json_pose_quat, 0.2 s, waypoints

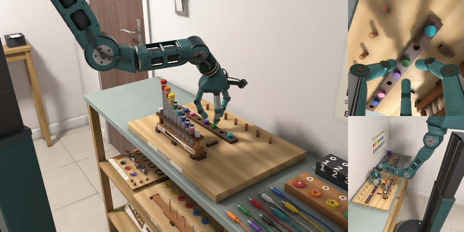R 476 -230 81, 0 0 -100, -97 22 0, 39, tips 0 -28 152, 24 14 152, -24 14 153. Base. Camera -360 -800 573, 67 60 -44, 65 -76 -5
{"arm": {"position": [0.476, -0.230, 0.081], "rotation": [0.000, 0.623, -0.782, 0.002], "gripper": 0.039, "thumb": [0.000, -0.028, 0.152], "index": [0.024, 0.014, 0.152], "middle": [-0.024, 0.014, 0.153]}, "base": [0.000, 0.000, 0.000]}

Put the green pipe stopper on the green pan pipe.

{"arm": {"position": [0.476, -0.231, 0.072], "gripper": 0.034, "thumb": [0.000, -0.024, 0.152], "index": [0.020, 0.012, 0.152], "middle": [-0.019, 0.011, 0.153]}}
